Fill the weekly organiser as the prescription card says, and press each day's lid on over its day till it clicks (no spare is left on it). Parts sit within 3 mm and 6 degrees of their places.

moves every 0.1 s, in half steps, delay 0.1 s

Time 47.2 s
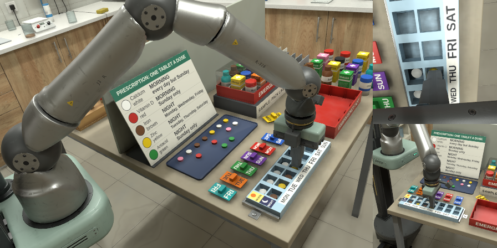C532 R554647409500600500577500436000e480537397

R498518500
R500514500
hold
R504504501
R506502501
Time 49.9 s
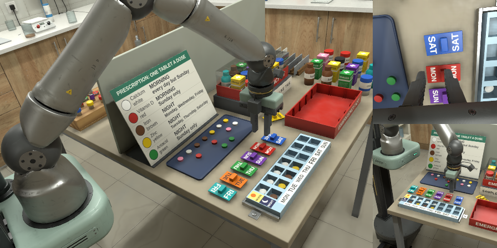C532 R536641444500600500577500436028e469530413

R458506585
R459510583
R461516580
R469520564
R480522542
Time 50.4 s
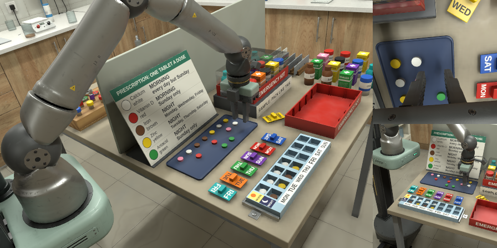C532 R524643467500600500577500436028e464532425

R491514519
hold
hold
hold
R500516500
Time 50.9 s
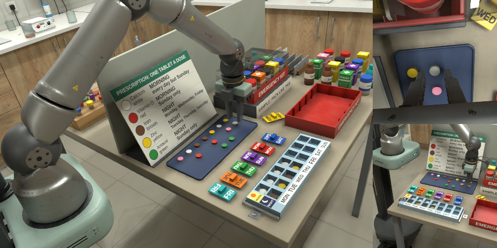C532 R522646473500600500577500436028e464534429

R500528500
R500526500
R500514500
hold
hold
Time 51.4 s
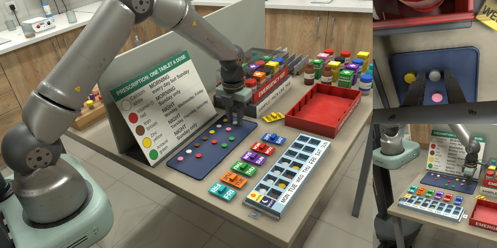C532 R522651473500600500577500436028e465536430

R500500500500500500487
hold
hold
hold
R500496498
R505482491
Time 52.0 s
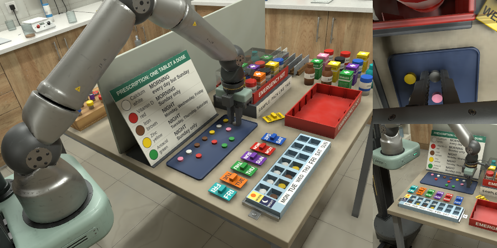C532 R522651473500600500577500436017e466536430

R513468478
R528462455
R541464435
R549472422
R549482418
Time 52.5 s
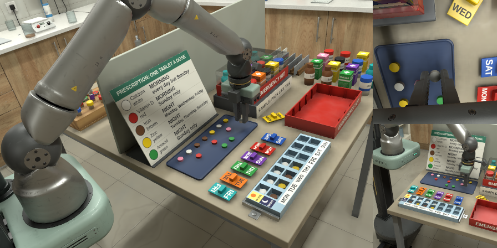C532 R528643464500600500577500436017e466532423

R551488418
R552492416
R552496416
R551500418
R551506418
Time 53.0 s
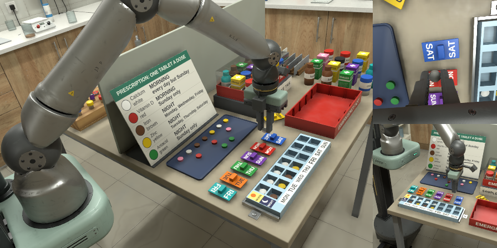C532 R542640441500600500577501436017e472532412

R547512420
R539518437
R526522457
R513524480
R505520495
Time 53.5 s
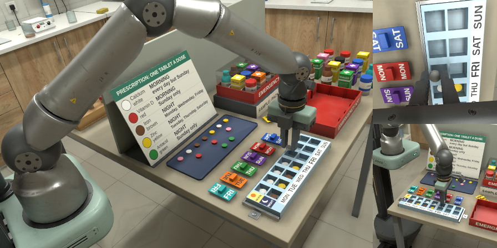C532 R553644422499600500577501436017e480537403

R500512500
hold
hold
hold
R500500502500500500511
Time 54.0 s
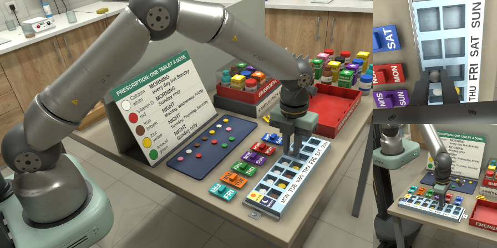C532 R554647422500600500577500436017e481539403

hold
R500500500
hold
hold
hold
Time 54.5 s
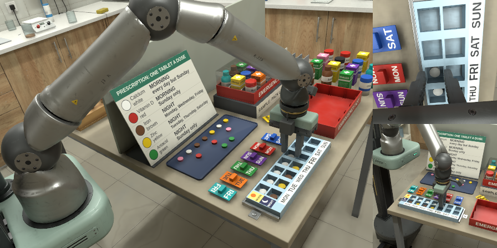C532 R554647422500600500577500436028e481539403

R485488510
R465478522
R439478536e457458522
R421484548
R410488554
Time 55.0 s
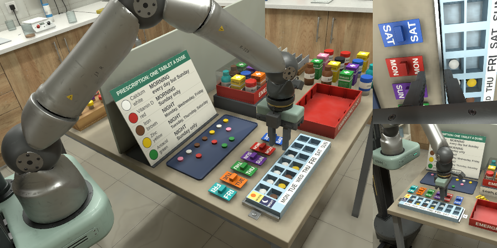C532 R544643427500600500577500436028e475533405

R408492552500500500500
R408498554
R410500554
R410502554
R410504554
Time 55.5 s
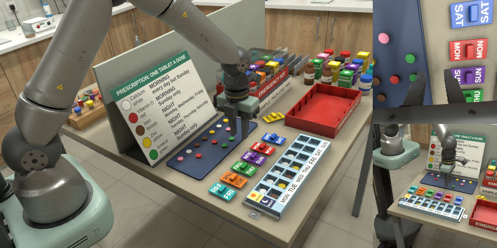C532 R519642442500600500577500436028e461522412

R410508554
R412514551
R432520539
R456522526
R478514511
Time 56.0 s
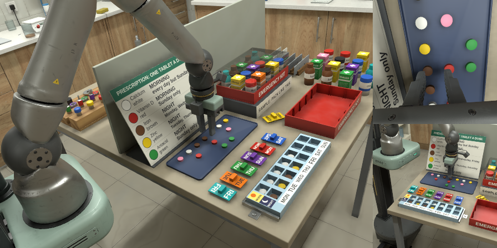C532 R497645455500600500577500436028e450518418

hold
R500500500
hold
R500502500
R500514500
R500528500
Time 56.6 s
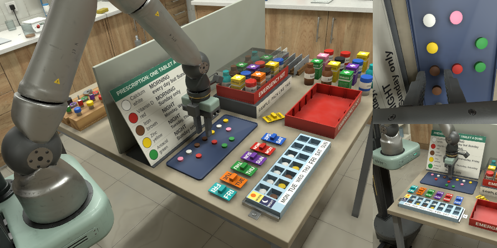C532 R495646456500600500577500436028e450518420

R500524500
R500512500
R500506500
hold
hold
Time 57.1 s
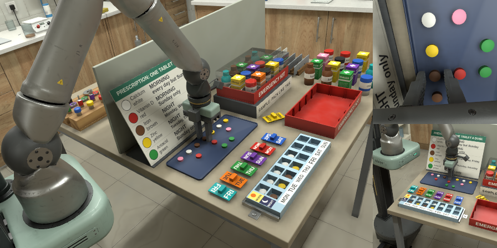C532 R495651456500600500577500436028e452521422

R500498500500500500487
hold
R500500500
hold
R502498498
R511484493
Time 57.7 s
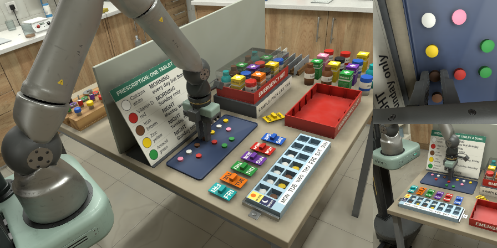C532 R495651456500600500577500436016e452521422

R524468485
R548462470
R572466457
R584474447
R586482447
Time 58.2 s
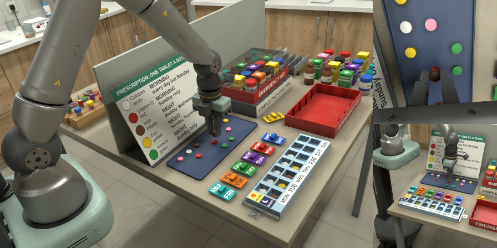C532 R506644450500600500577500436016e454519416

R588488447
R588492447
R586494445
R586496445
R588500447
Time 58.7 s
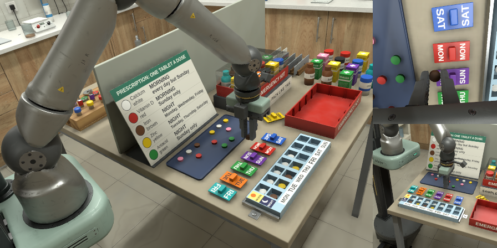C532 R530640435500600500577500436016e465524409

R588504447
R588508447
R584510449
R566516458
R546522472
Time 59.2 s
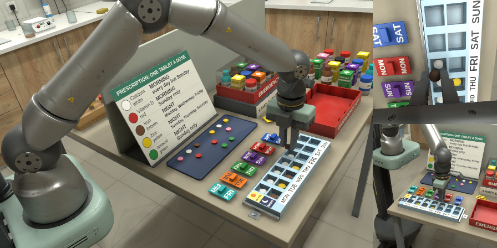C532 R554641420499600500577501436016e479536402

R524522487
R506520497
R500510500
hold
hold
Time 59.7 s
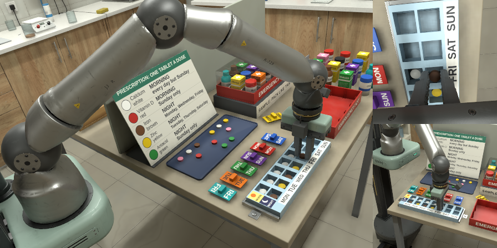C532 R560646417500600500577500436016e484543401

R498500500500500500511
hold
R500500500
hold
hold
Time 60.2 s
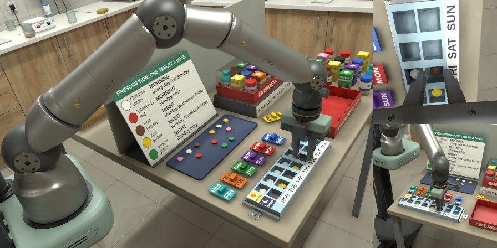C532 R560646417500600500577500436027e484542401

hold
R488490515
R474480529
R455478550
R439484564
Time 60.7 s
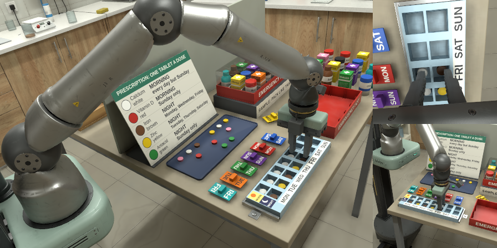C532 R557644420500600500577500436027e481540402

R432488574
R432492574
R432496572
R432498572
R432500574
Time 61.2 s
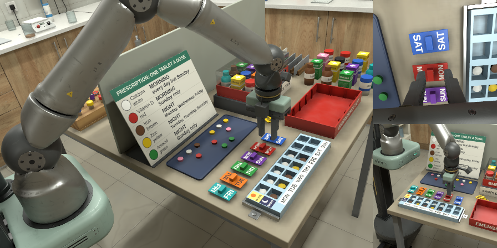C532 R539642439500600500577500436027e471530411

R432502574
R430504573
R432504572
R434508572
R434514570
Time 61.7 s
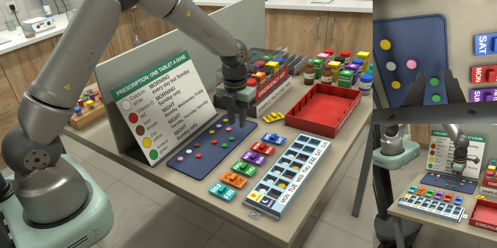C532 R520642459500600500577500436027e461526420

R448518556
R467520536
R484514516
hold
hold
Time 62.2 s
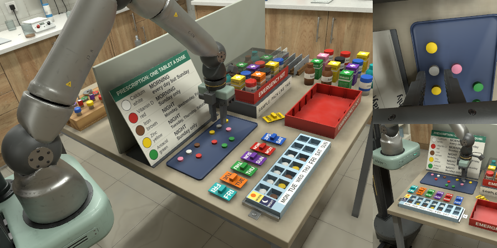C532 R508646471500600500577500436027e457527428

hold
R502514500
R502528500
R500526500
R498514500
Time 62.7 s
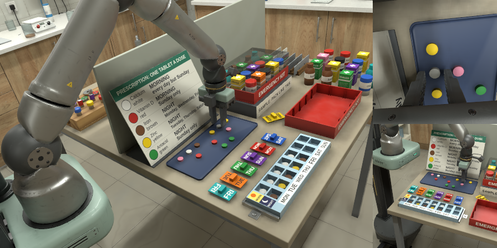C532 R508649471500600500577500436027e458529428

hold
hold
R500500500500500500487
hold
hold
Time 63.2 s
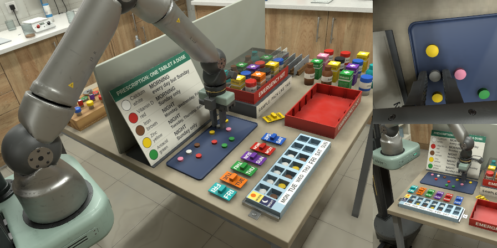C532 R508651471500600500577500436016e458529429

hold
R502498498
R511482491
R523466481
R546460462
R568464445
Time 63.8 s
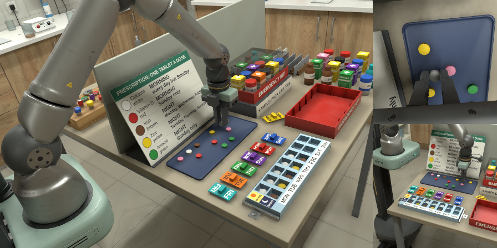C532 R511646468500600500577500436016e458528427

R579474436
R581482434
R584488433
R584492433
R584498433
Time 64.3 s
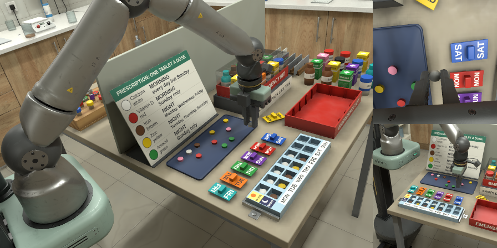C532 R534640450499600500577501436016e467530417

R582502432
R584506433
R579510436
R563518448
R543524463
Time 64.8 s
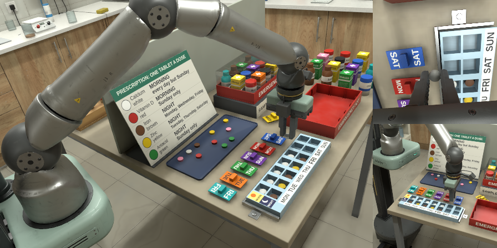C532 R556642433499600500577501436016e479540409

R522524483
R507520495
R500510502
hold
R500500500
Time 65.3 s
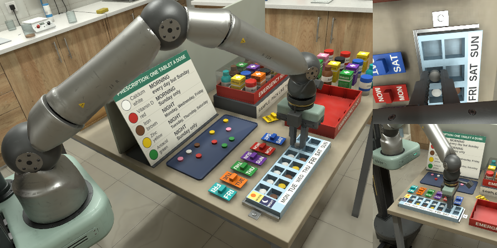C532 R561647429500600500577500436016e484545407

hold
R500500500500500500511
hold
hold
hold
hold
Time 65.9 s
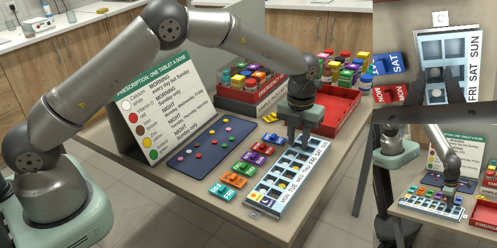C532 R561647429500600500577500436027e484545407

hold
R488490515
R472478530
R453476552
R436482568
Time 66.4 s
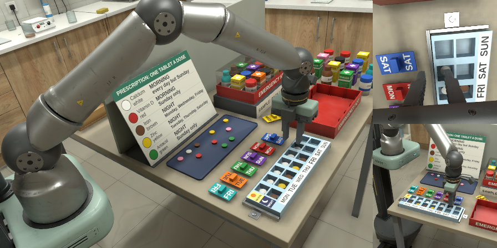C532 R556644434500600500577500436027e482543408

R429490577
R429494577
R429496577500500500500
R429498577
R429502577
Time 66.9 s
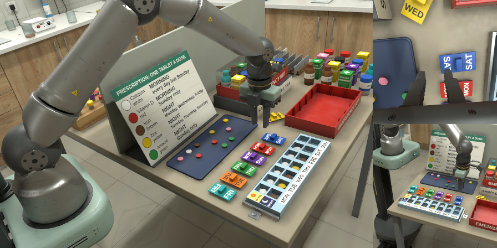C532 R537641455500600500577500436027e471534418

R429506577
R429510577e464494546
R434512574
R448518560
R465522538
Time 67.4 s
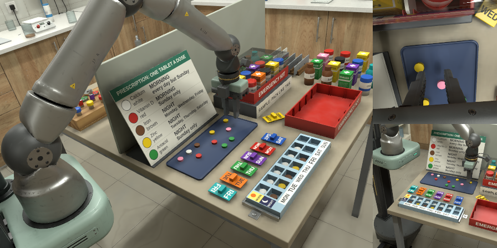C532 R518644475500600500577500436027e461531429

R483514520
R495504505
hold
hold
R500516500
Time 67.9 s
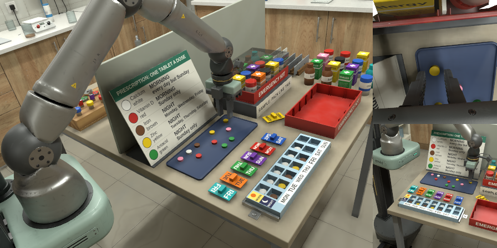C532 R514646479500600500577500436027e459533432

R500528500
R500526500
R500512500
hold
R500502500
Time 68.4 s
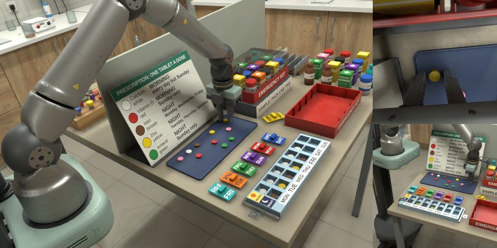C532 R514651479500600500577500436027e461535433

R500500500500500500487
R500500500
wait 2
R500498498
R507484491
R519468478
